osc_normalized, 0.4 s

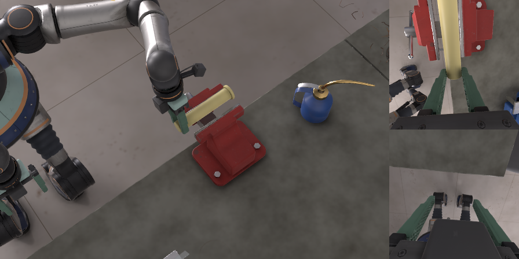R 410 9 999, 0 0 -100, 0 -100 0, 80. L 453 407 963, 15 3 -99, 99 1 15, 30. Camera 1016 77 2232, -37 25 -90, 60 80 -3

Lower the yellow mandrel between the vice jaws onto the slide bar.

[0.000, 0.000, 0.000, 0.000, 0.000, 0.000, -1.00, -0.060, 0.015, -0.035, 0.000, 0.000, 0.000, 0.98]
